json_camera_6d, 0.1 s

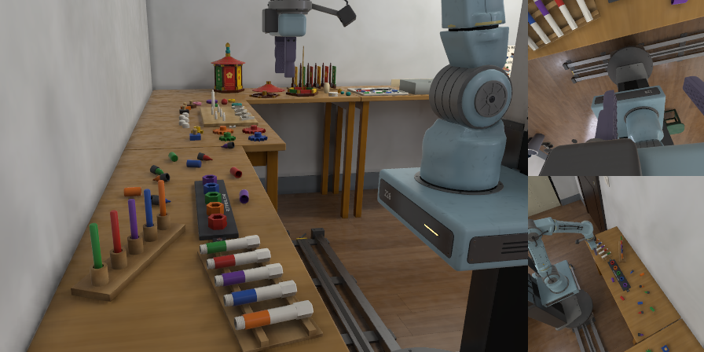R 41 -177 755, 0 95 31, -16 -30 94, 72. Base. Camera 361, 0 -95 -30
{"arm": {"position": [0.041, -0.177, 0.755], "rotation": [-0.987, 0.049, -0.156, -0.163, -0.302, 0.939], "gripper": 0.072}, "base": [0.000, 0.000, 0.000]}

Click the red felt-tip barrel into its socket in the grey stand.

{"arm": {"position": [0.041, -0.177, 0.756], "rotation": [-0.987, 0.049, -0.155, -0.163, -0.300, 0.940], "gripper": 0.072}, "base": [0.000, 0.046, -0.002]}
